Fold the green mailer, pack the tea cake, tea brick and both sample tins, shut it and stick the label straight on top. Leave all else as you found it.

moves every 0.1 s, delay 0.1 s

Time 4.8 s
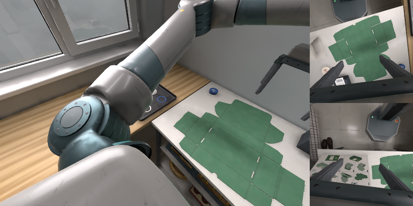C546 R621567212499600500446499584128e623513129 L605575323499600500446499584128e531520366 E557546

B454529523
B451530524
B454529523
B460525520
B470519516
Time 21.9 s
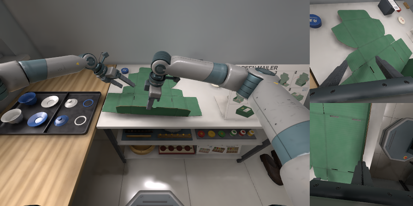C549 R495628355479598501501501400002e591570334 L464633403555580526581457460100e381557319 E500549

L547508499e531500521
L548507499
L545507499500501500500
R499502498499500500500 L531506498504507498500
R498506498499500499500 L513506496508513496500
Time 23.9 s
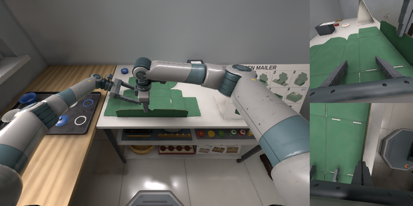C548 R491636357500600502500502400002e574569338 L477648396588547500500500400100e395595317 E500549

hold
hold
L499500502
L498501503
hold
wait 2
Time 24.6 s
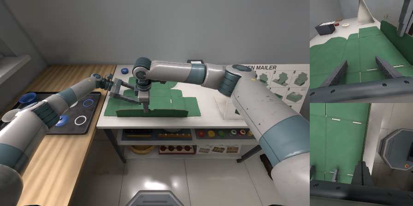C548 R491636357500600502500502400002e574569338 L477648397588547500500500400100e396595318 E500549

R499500500500500500500
hold
hold
R500500499
hold
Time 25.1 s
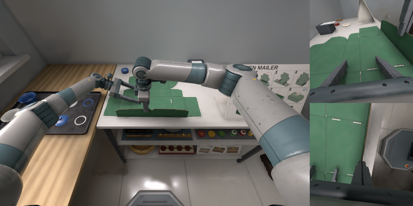C549 R492635356500600502499502400002e575569337 L477648396588547500500500400100e396594316 E500549

hold
R501500498499500500520 L494479500497495502500
R502502499 L486461502492490503500
R503510500 L482455505487482505500
R503517500499500500500 L483463505483477507500
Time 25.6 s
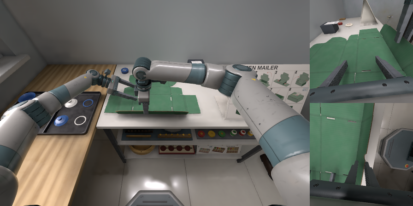C549 R492637356500600501499501400022e575569337 L473638397586550506511492401100e387588314 E500549

R503516500 L485471506481474508500
L486475507480473508500
L486477507479473508500
L486477506479472508500
L486476505479472508500
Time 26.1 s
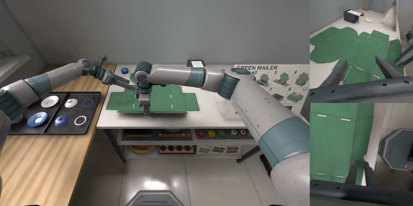C549 R493641356500600500499500400022e575572336 L467627401573565521551468420100e376571312 E500549

L485476504479472508500
L485477505479472508500
L486478504481474508500e507457512
L490484502487482506500
L495491500493491503500
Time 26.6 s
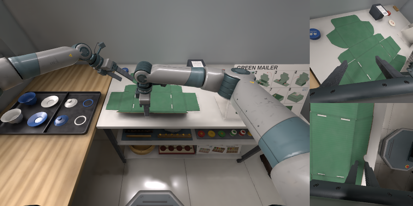C549 R492640356500600500499500400022e575571336 L460617403556579526580458457100e375552315 E500549

hold
hold
hold
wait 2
L502499498
L504499497
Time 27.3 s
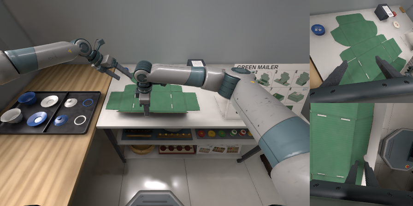C549 R492640356500600500499500400022e575571336 L460616403555580525581457460100e376551315 E500549

R502500499 L504498497
L503498498
hold
hold
L502500499501501500465
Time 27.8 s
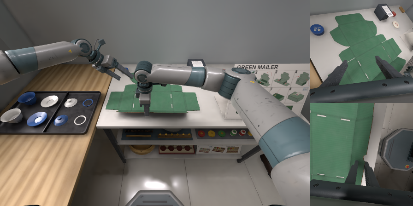C549 R493640356500600500499500400022e575571336 L461616402555580525581457460100e376550316 E500549

L510507497505510501500
L519515495510521501500
L525521494514528501500
L527523494516531501500
L527523493516531500500
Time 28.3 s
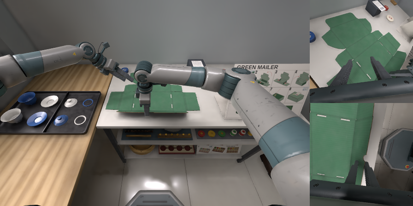C549 R493640356500600500499500400022e575571336 L467622401560578521569464437065e379558318 E500549

L527522492516532500500
L526523492516531500500
L526523493516531501500
L526524493516531501500
L525525493516531501500
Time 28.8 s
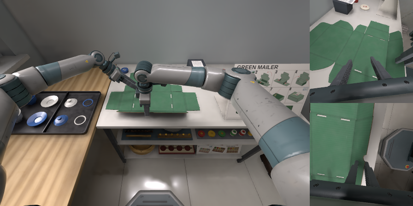C549 R493640356500600500499500400022e575571336 L478632399566574508530484406065e389570322 E500549

L521531494513526501500
L516536495510520501500
L510533496506511500500
R500498500 L505526497503505500500
R499494504 L501514499
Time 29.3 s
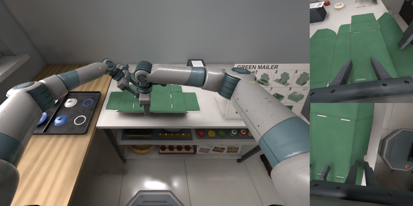C549 R493640356500600500499500400022e575571336 L485646397567574499499499400065e399580324 E500549

R499490509500501500500
R500488515
R501488521
R501491524
R501497524
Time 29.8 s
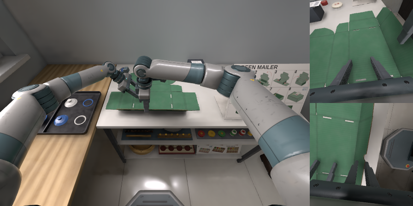C549 R492636362500600500498500400022e573568338 L485648397568574499498500400065e399580325 E500549

R501507517
R501516509
R501516503
hold
hold
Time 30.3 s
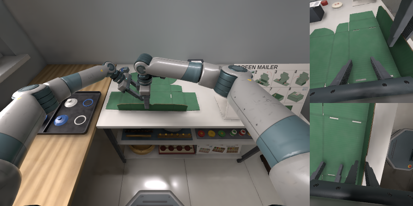C549 R492640368501600500498500400022e571570337 L485648397568574499498500400065e399580325 E500549

hold
hold
R501500500500500500477
hold
hold
hold
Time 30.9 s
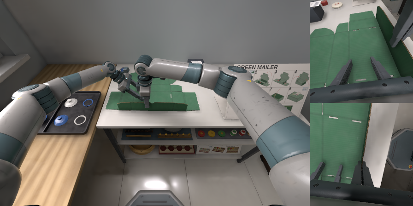C549 R492640368500600500498500400002e572570337 L485648397568574499498500400065e399580325 E500549

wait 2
L498479500498496501535e494486500
L494457501496492501500e485472500
L489447502493485500500
R500500497 L485458501490480500500
R500500492 L483470502489478499500
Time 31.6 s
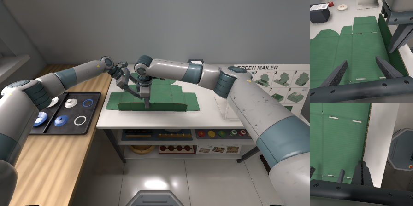C549 R492641368500600501498501400002e572571337 L483637397567574502510494401100e392572323 E500549

R499500485 L483476504489477499500
R499500476499499500500 L483479504489478499500
R499500469 L483481503489479500500
R499500469498498500500e504503499 L484483503490480500500
R499499475498498501500e504502499 L485486502490480500500
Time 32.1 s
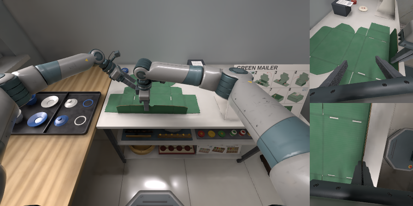C549 R492641360500600502499502400002e574572336 L475627399565575512542478412100e384564320 E500549

R501494484498499504500e509500499 L486487503491481499500
R503487492499500507500 L486489503491482499500
R504482497499500509500 L487489502492483500500
R505480499499500510500 L488490501492484500500
R506481499499500510500 L489491501493486500500
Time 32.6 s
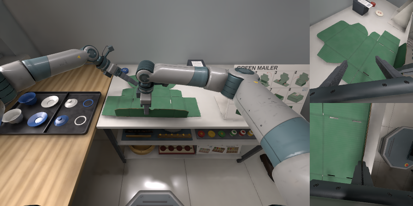C549 R492637355494600501500501400002e581571336 L468622401561577520564467431100e379558317 E500549

R506481499499500510500 L489493501493487500500
R506482499499500510500 L484499502491483500500
R507482499500500510500 L477508503489479500500
R505488499500500508500 L476523502492483500500
R503493499 L482536500496490500500e499513498
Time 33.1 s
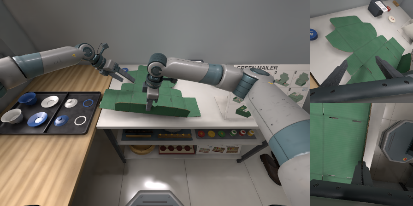C549 R495629355480598501500501400002e591571334 L461622402556579524579459455100e376556315 E500549

L499533499
L516521500500499500500
L533511499
L542507499
L546506499
